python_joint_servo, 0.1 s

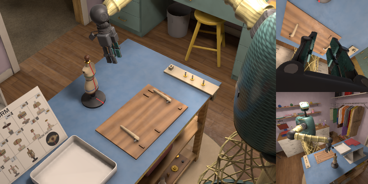R joints 111 52 55 99 111 78 56, 697 -329 310, -21 6 -98, -32 -95 1, 36. Torso joints 824. Base. Camera 445 940 1400, 8 -69 -72, -100 -9 -2
arm.servo_j([1.932, 0.910, 0.967, 1.722, 1.946, 1.368, 0.984])
arm.gripper.move(0.036)
torso.move(0.824)
base.move(0.000, 0.000, 0.000)

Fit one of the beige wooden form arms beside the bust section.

arm.servo_j([1.903, 0.919, 0.976, 1.759, 1.917, 1.414, 0.798])
